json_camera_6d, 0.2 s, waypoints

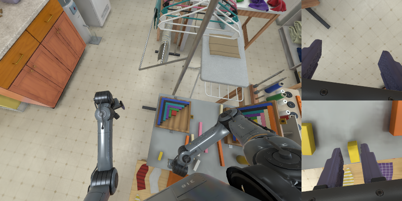R 155 431 810, 0 36 93, 99 15 -6, 31. L -229 65 763, 0 36 93, -91 38 -15, 94. Base. Camera 1863, 0 -36 -93
{"right": {"position": [0.155, 0.431, 0.810], "rotation": [0.158, -0.923, 0.351, 0.988, 0.146, -0.059], "gripper": 0.031}, "left": {"position": [-0.229, 0.065, 0.763], "rotation": [0.406, 0.852, -0.332, -0.914, 0.378, -0.147], "gripper": 0.094}, "base": [0.000, 0.000, 0.000]}

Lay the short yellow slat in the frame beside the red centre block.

{"right": {"position": [0.153, 0.454, 0.803], "rotation": [0.157, -0.922, 0.353, 0.988, 0.145, -0.059], "gripper": 0.031}, "left": {"position": [-0.229, 0.065, 0.763], "rotation": [0.406, 0.852, -0.331, -0.914, 0.378, -0.147], "gripper": 0.094}, "base": [0.000, 0.000, 0.001]}
